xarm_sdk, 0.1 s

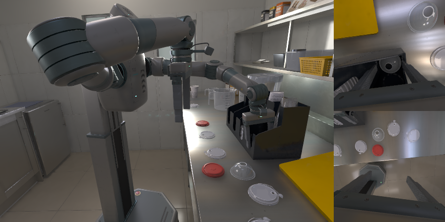R 423 -307 303, 0 0 -100, 0 -100 0, 128. L 734 -11 53, 13 3 -99, -96 -24 -13, 92. Base. Camera 543 -890 494, -28 91 -30, 96 27 -6
right.set_servo_cartesian([423.4, -307.1, 303.3, -179.9, 0.1, 0.0])
right.set_gripper_position(850)
left.set_servo_cartesian([734.5, -11.0, 52.8, -172.3, 0.1, -76.0])
left.set_gripper_position(610)
base.move(0.0, 0.0, 0.0)

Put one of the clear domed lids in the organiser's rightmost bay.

right.set_servo_cartesian([423.6, -307.1, 303.1, -180.0, 0.1, 0.0])
left.set_servo_cartesian([734.7, -11.1, 59.6, -172.4, 0.1, -76.1])
left.set_gripper_position(611)
base.move(-0.1, 0.0, 0.0)
